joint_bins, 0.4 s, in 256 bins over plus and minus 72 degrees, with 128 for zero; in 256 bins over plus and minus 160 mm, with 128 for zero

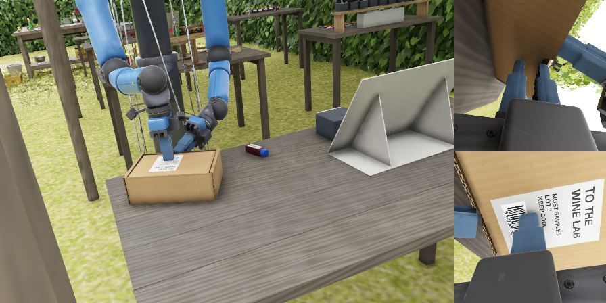R joints -15 17 83 0 -97 -52, 535 -93 94, 5 2 -100, 92 -39 4, 0. L joints -21 -8 82 79 -31 12, 470 -51 69, 57 -75 -34, 35 -15 93, 14. Torso joints 768. Base. Camera 1612 -205 536, -89 24 -39, 30 95 -11

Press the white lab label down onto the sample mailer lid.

126 124 136 128 125 130 0 128 128 129 128 128 128 39 128 128 128 128
